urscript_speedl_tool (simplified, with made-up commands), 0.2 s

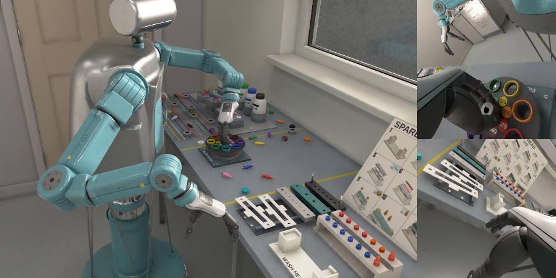R 12 666 779, 0 100 0, 100 0 1, 96, tips 15 -12 123, 23 106 124, 6 106 125. L 70 653 1307, 5 100 -1, 20 0 98, 19, tips 16 -29 124, 24 -61 125, 6 -63 125. Base. Camera 725, 1 45 89, 100 -1 0

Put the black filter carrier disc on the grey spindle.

right: speedl(in_tool([0.000, 0.000, 0.000, 0.00, 0.00, 0.00]), a=5)
right: rq_move(0)
right: set_thumb([0.000, 0.000, 0.000])
right: set_index([0.000, 0.000, 0.000])
right: set_middle([0.000, 0.000, 0.000])
left: speedl(in_tool([0.000, 0.000, 0.024, 0.00, 0.00, 0.00]), a=5)
left: rq_move(245)
left: set_thumb([0.000, 0.000, 0.000])
left: set_index([0.000, 0.000, 0.000])
left: set_middle([0.000, 0.000, 0.000])
set_base([0.000, 0.000, 0.00])
